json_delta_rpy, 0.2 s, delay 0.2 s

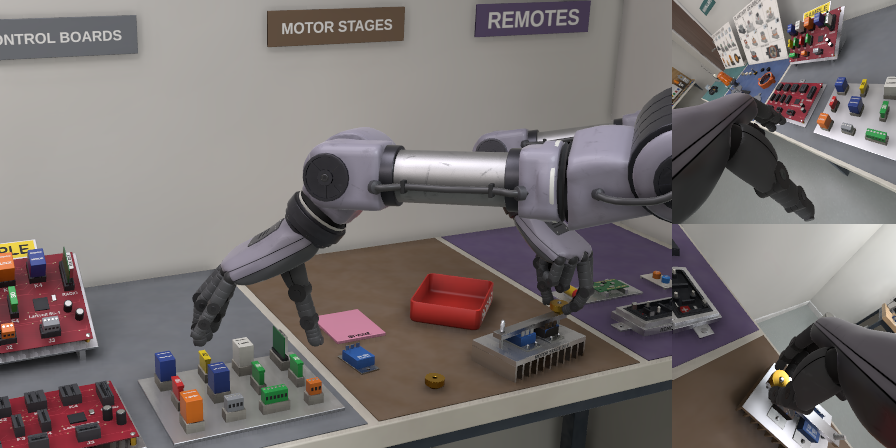R 279 -416 938, 0 0 -100, -84 54 0, 21, tips 15 28 125, 22 65 125, 5 65 125, -12 43 56, -28 40 51. L 622 -17 1036, 0 0 -100, -100 0 0, 96, tips 15 12 123, 26 -105 124, 5 -106 125, -16 -106 122, -40 -102 103. Base. Camera 386 926 1483, 16 -94 -32, -99 -17 2

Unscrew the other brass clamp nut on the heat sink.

{"right": {"grip": 0.37, "thumb": {"thumb_x": 0.5, "thumb_y": -6.2, "thumb_z": -0.9}, "index": {"index_x": 1.0, "index_y": 4.7, "index_z": 0.0}, "middle": {"middle_x": 0.0, "middle_y": 5.2, "middle_z": 0.1}, "ring": {"ring_x": -0.1, "ring_y": -1.0, "ring_z": 4.6}, "little": {"little_x": 0.3, "little_y": -1.6, "little_z": 4.1}}}
